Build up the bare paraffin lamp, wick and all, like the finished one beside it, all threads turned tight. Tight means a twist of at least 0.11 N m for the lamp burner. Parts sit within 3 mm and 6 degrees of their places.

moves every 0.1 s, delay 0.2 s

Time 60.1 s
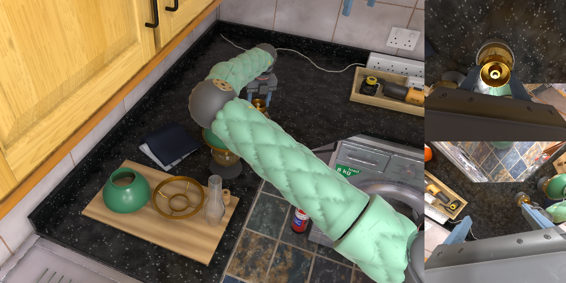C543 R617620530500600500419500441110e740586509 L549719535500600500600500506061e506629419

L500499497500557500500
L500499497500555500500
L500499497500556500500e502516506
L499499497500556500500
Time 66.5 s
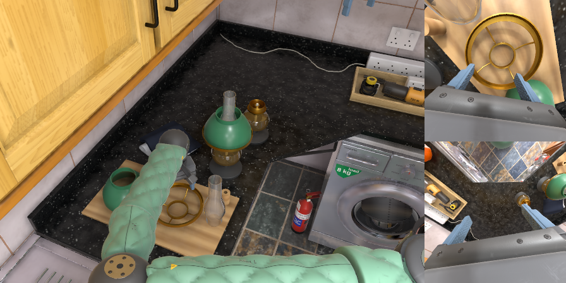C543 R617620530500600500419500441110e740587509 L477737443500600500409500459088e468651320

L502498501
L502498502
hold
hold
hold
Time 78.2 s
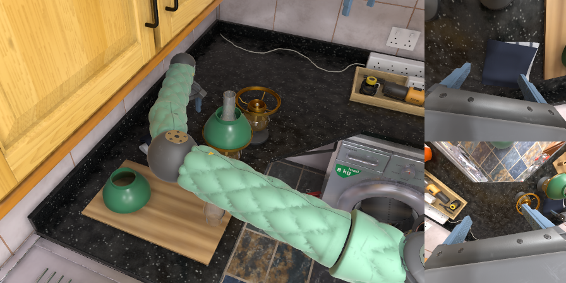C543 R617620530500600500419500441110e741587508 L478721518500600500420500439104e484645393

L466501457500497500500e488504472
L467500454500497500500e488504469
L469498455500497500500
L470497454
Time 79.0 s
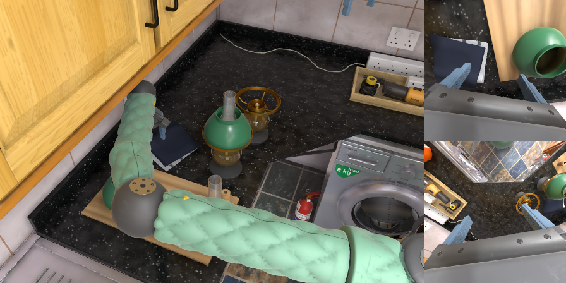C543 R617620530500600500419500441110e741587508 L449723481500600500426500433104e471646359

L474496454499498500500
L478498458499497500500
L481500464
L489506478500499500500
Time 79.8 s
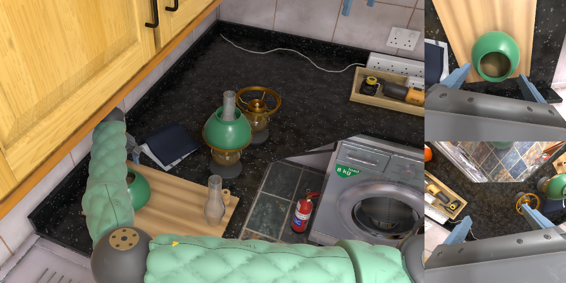C543 R616620530500600500419500441110e740587509 L432724453500600500430500429104e468648332

hold
hold
hold
L502498500
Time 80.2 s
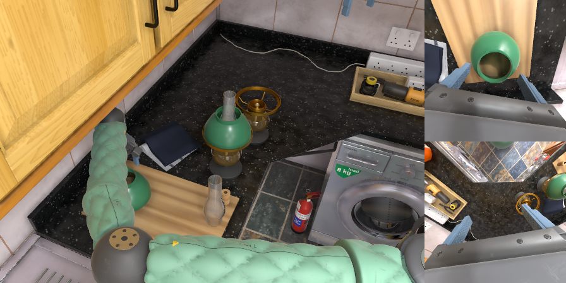C543 R616620530500600500419500441110e740587509 L432725453500600500430500429104e468648332

L503498501
hold
hold
hold
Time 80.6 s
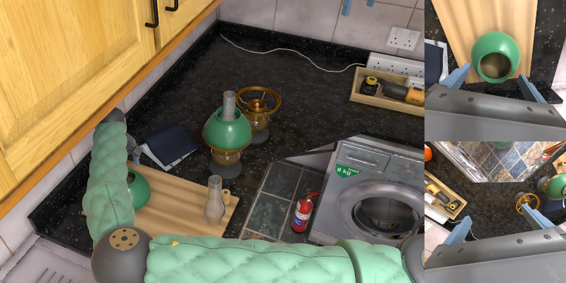C543 R616620530500600500419500441110e740587509 L432725453500600500430500429104e468648332

L501506500e500503513
L501514500e500505514
L501517500
L502513500
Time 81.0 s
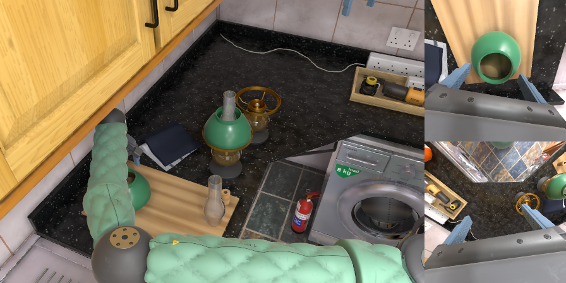C543 R616620530500600500419500441110e740587509 L432728453500600500430500429104e468648332

L502506500
L502500499
hold
L501498499500499500477
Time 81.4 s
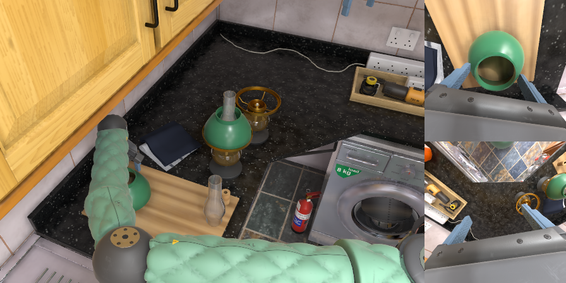C543 R616620530500600500419500441110e740587509 L432733453500600500430500429104e468650333

hold
hold
L502498500
hold
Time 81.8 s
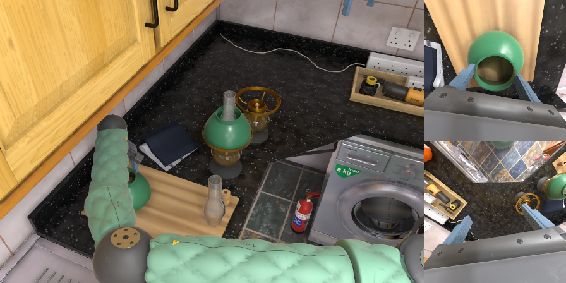C543 R616620530500600500419500441110e740587509 L432733453500600500431500428086e468650333

L502498500500501500494
hold
hold
L503490497
L505481492
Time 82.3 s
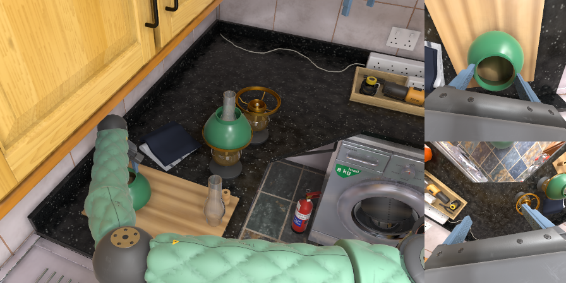C543 R616620530500600500419500441110e740587509 L432733453500600500430500429086e468650333

L512476481
L519475470
L525474461e502494466
L528473457e504493461
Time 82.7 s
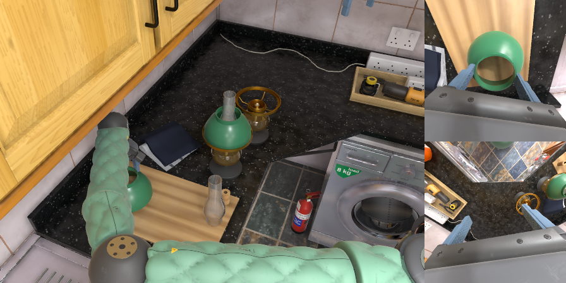C543 R616620530500600500419500441110e740587509 L435726448500600500430500429086e468648327

L530474458
L531474459
L532473460
L533473460
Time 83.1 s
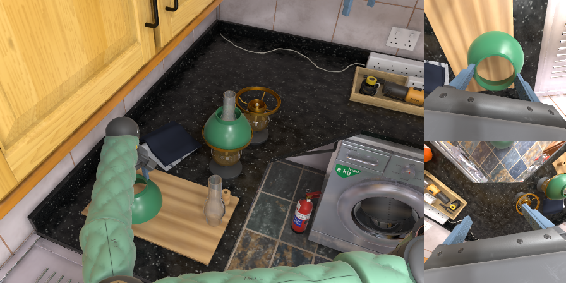C543 R617620529500600500419500441110e740587509 L445717432500600501430500429086e470646307

L535472461e510500465
L536472463e510500468
L538471465e510501471
L540471468
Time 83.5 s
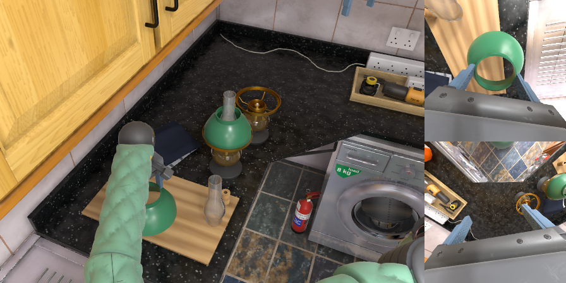C543 R616620530500600500419500441110e740587509 L460705413500600501430500429086e474647288

L542470472
L543469476
L545469482
L547469489
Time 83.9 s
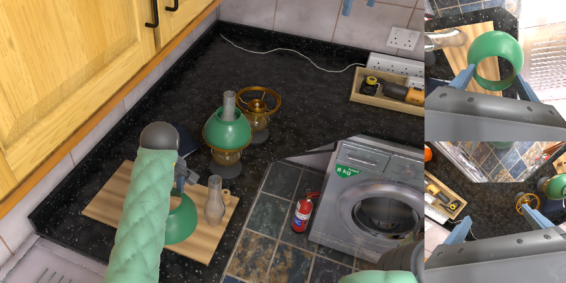C543 R616620530500600500419500441110e740587509 L477693400500600501430500428086e479649274

L548469499
L550469508
L549471517e489474533
L547473525
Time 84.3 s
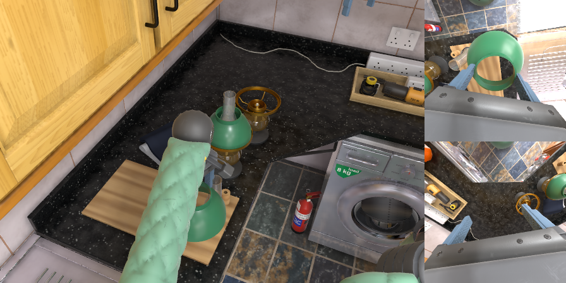C543 R616620530500600500419500441110e740587509 L496681396500600500430500428086e481648272

L544475531
L542477535
L538480538e490469557
L536482541e493468561
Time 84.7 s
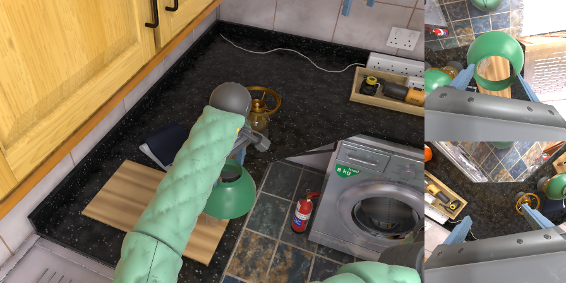C543 R616620530500600500419500441110e740587509 L513671406500600500430500428086e476637287

L534484544e496469563
L533486547e499472565
L530488547e502475563
L528489548
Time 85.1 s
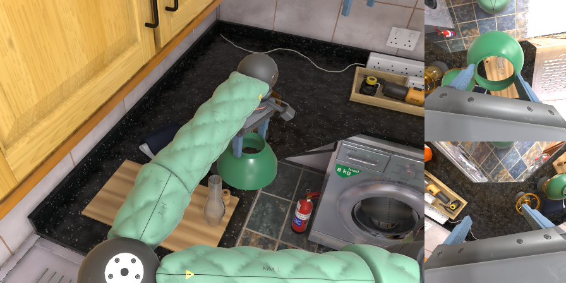C543 R616620530500600500419500441110e740587509 L530664426500600500430500428086e473623311

L525491548
L523493549e509486562
L521494551e512486561
L520496552e514489561
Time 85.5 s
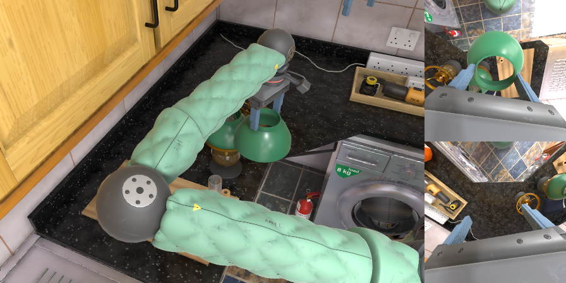C543 R617620530500600500419500441110e740587509 L542660447500600500430500429086e475614336

L517498552e515494558
L515500553e516497557
L512502553e517501556
L509504553e518504555
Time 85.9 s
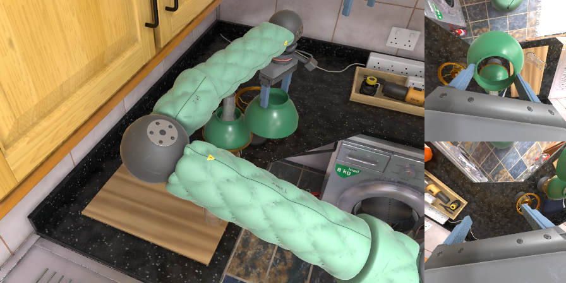C543 R617620530500600500419500441110e740587509 L549659467500600500430500429086e481608360

L506508553e519507552
L503510553e520509551
L500512553
L497514551
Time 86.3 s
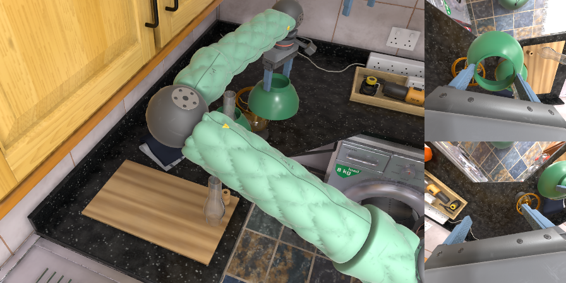C543 R617620530500600500419500441110e740587509 L554663494500600500430500429086e489607382

L494518549
L492520548e521518543
L489523547
L488524543
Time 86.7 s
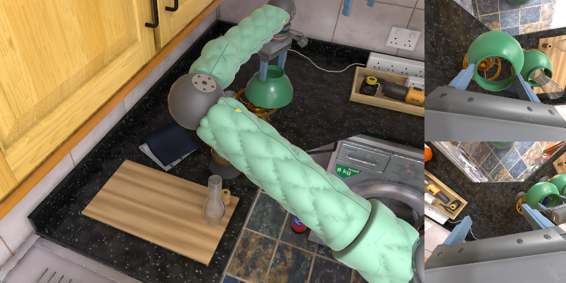C543 R617620530500600500419500441110e740587509 L554670517501600500430500429086e497612400

L488524531
L491521519
L493522508
L497520500
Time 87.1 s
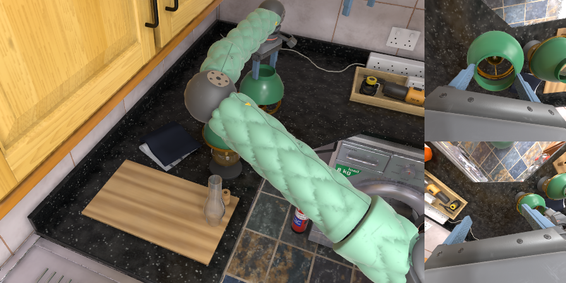C543 R617620531500600500419500441110e740587508 L550681534500600500430500429086e504619413

L499513497
hold
hold
hold
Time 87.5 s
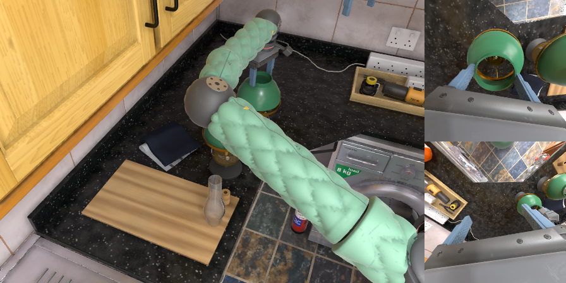C543 R617620530500600500419500441110e740587508 L549688535500600500430500429086e504624415

hold
hold
L498498497
L498498496
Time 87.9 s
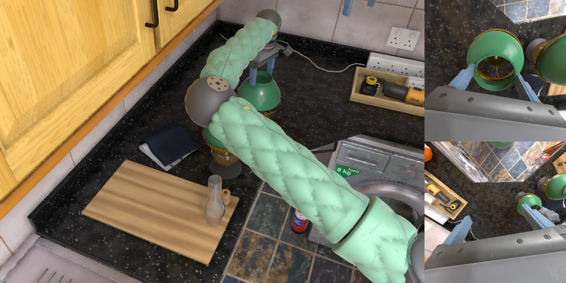C543 R617620530500600500419500441110e740587508 L549688535500600500430500429086e504624415

hold
hold
hold
L500502498
L500506498
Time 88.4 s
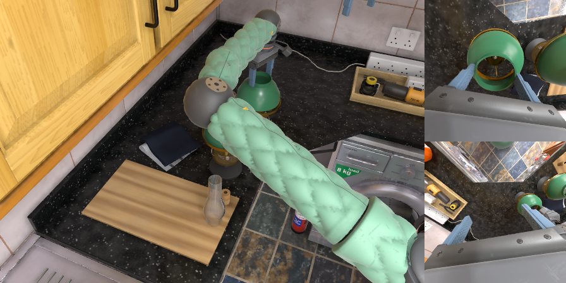C543 R617620530500600500419500441110e740587508 L549688535500600500430500429086e504624415

L499508498e505506508
L499506498e505506508
L500502498
hold
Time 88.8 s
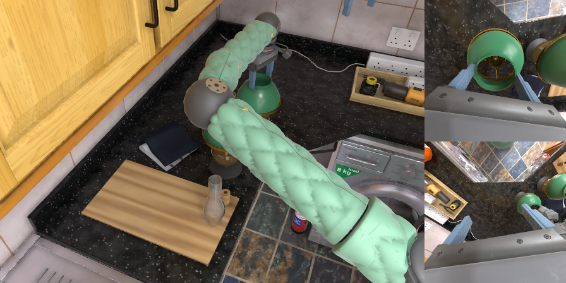C543 R617620530500600500419500441110e740587508 L549691535500600500430500429086e504625415

hold
hold
L500499498500499500518
hold
hold
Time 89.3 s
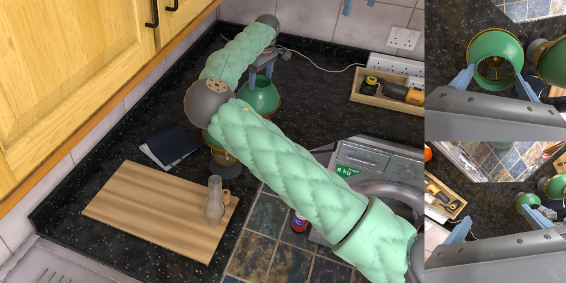C543 R617620530500600500419500441110e740587508 L549692535500600500430500429086e504625415

hold
hold
hold
L500486498
L500474496500500500460
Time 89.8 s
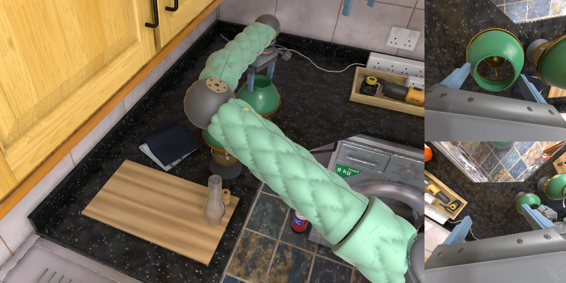C543 R617620530500600500419500441110e740587508 L549692535500600500431500428104e504625415

L500468485500500500460
L500469471500500500460
L500475458500500500473
L500482450e482491470
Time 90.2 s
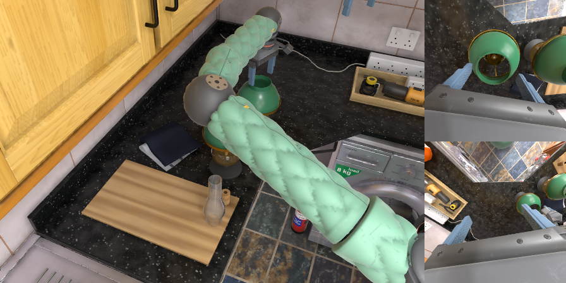C543 R617620530500600500419500441110e740587508 L549684532500600500431500428087e503621413

L497491446e479495466
L493496447e478500465
L488502447e477506463
L484504447e478507461
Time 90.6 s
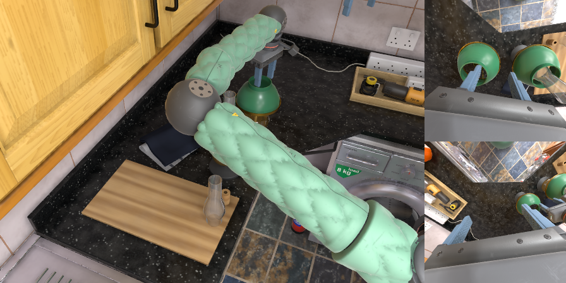C543 R617620530500600500419500441110e740587508 L548677513500600501431500428060e494615397

L482505449e479508460
L480506449e480509458
L478508449e481512457
L477508449e483513456
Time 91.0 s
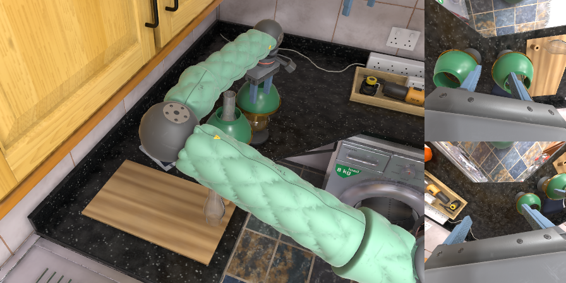C543 R617620530500600500419500441110e740587509 L542678491500600500431500428060e484616378

L476508451e485513456
L476509453e487513456
L476509453
L476509453
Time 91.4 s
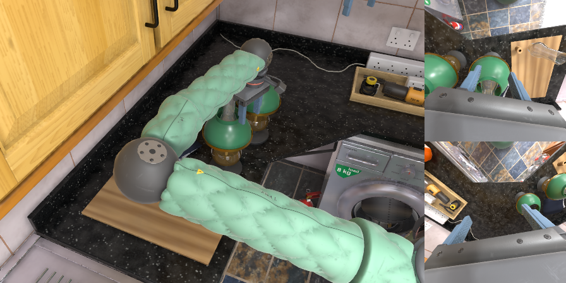C543 R617620530500600500419500441110e740587509 L532682470500600500431500428060e476620356

L475510452
L474510453e495516452
L475511454e498514454
L476511455
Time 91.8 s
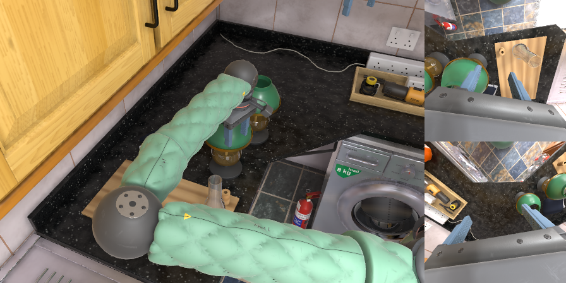C543 R617620530500600500419500441110e740587509 L521687450500600500431500428060e471627333

L479512460
L483513468
L490514481
L496513493
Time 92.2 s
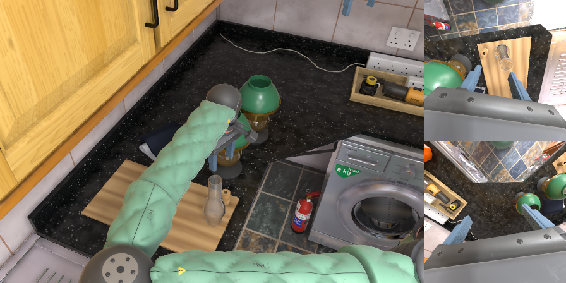C543 R617620530500600500419500441110e740587509 L510692432500600500431500428060e471634311

L501508499
hold
hold
hold
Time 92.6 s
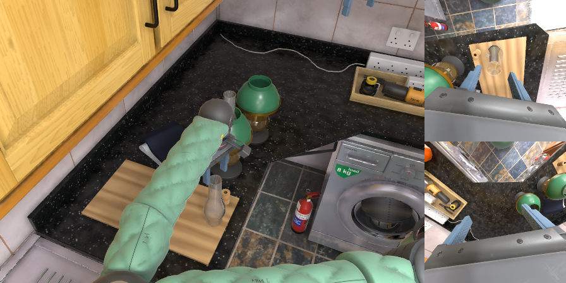C543 R616620530500600500419500441110e740587509 L507698426500600500431500428060e471638305

hold
hold
L501499501
L502499502
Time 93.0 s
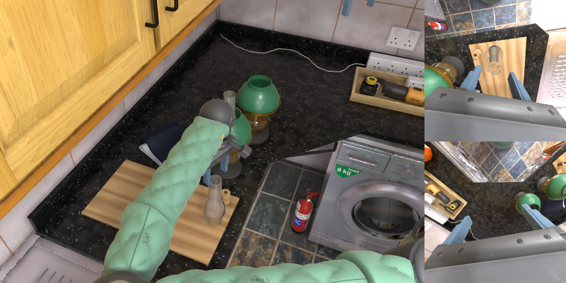C543 R617620530500600500419500441110e740587509 L507698426500600500431500428060e471638305

hold
hold
hold
L501508499
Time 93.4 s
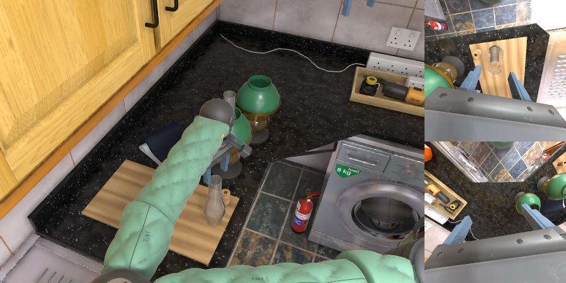C543 R616620530500600500419500441110e740587509 L507698427500600500431500428060e471638306

L501519499e498504506
L501525500e498504508
L501525500
L501522500
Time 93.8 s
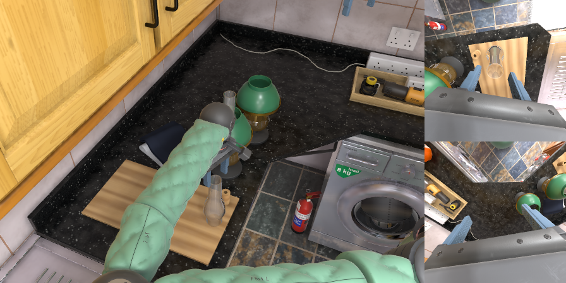C543 R617620530500600500419500441110e740587509 L507702427500600500431500428060e471639306

L502517499
L502509499
L502502499
hold
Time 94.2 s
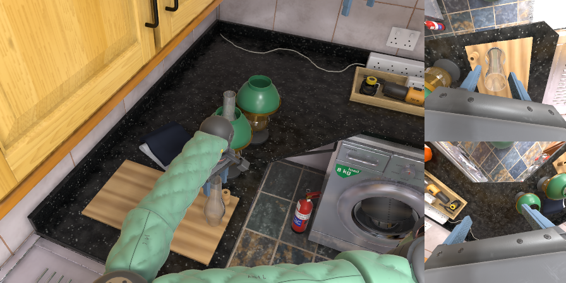C543 R616620530500600500419500441110e740587509 L507711427500600500431500428060e470642307

L501498499500501500476
hold
hold
hold
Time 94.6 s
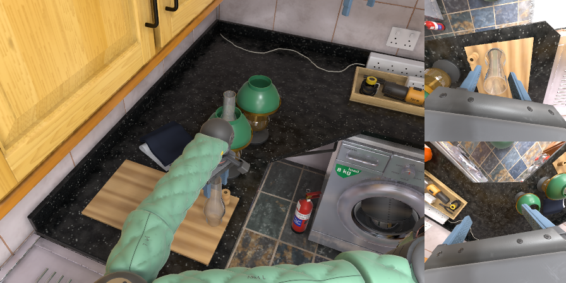C543 R617620530500600500419500441110e740587509 L507713427500600500430500428060e470642307

hold
hold
hold
hold
hold
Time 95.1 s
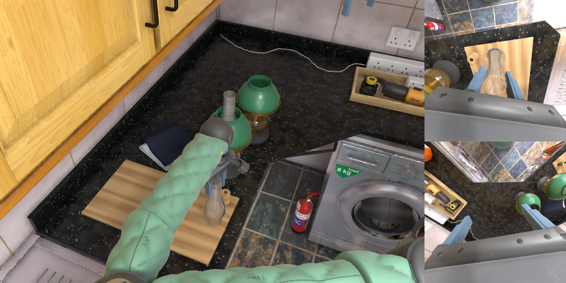C543 R616620530500600500419500441110e740587509 L507713427500600500430500429040e470642307

L501499500500500500495
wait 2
L503489500
L505477502
L511465508e500484516
L517458514
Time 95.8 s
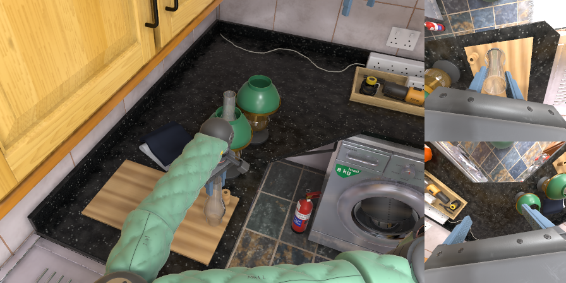C543 R616620530500600500419500441110e740587509 L507712427500600500430500429040e470642307

L522454518
L524452522
L524452524e502473537
L524452525e504470538
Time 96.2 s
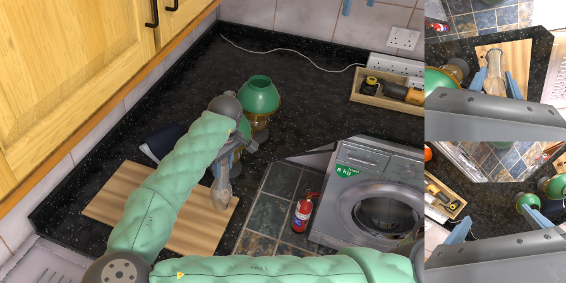C543 R616620530500600500419500441110e740587509 L513696432500600500430500428040e471634313

L523454525
L522455527
L521457529
L522457532e511473543
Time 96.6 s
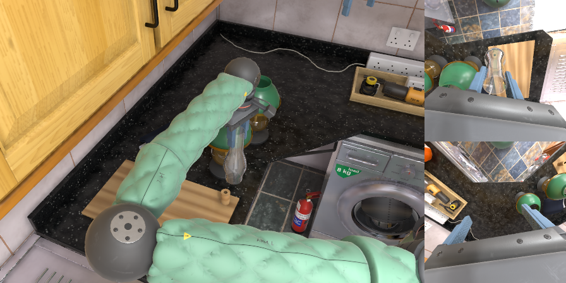C543 R617620530500600500419500441110e740587509 L523676443500600500430500428040e472622328

L520460533
L519461536
L518464540
L516467542e518480548
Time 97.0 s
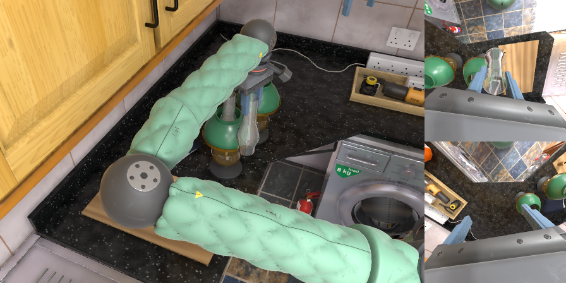C543 R617620530500600500419500441110e740587509 L532658457500600499430500429040e477611343

L515469545e520481549
L514472547e521486550
L512477549e522491552
L509480549e523494551
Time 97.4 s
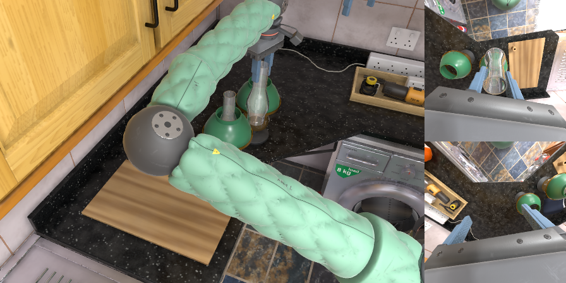C543 R617620530500600500419500441110e740587509 L539644476500600499430500429040e485602362

L508483550e526495553
L507487551e527498551
L507491552
L506495553
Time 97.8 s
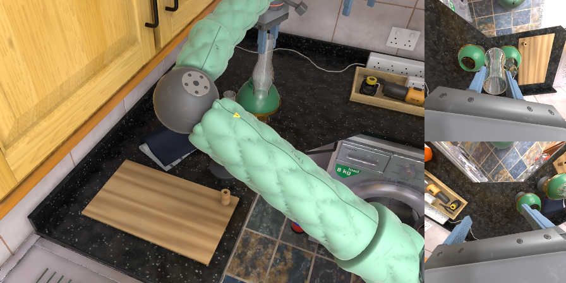C543 R617620530500600500419500441110e740587509 L544635499500600499430500429040e495597383

L505502552
L505510550
L504519537e523515539
L502526524
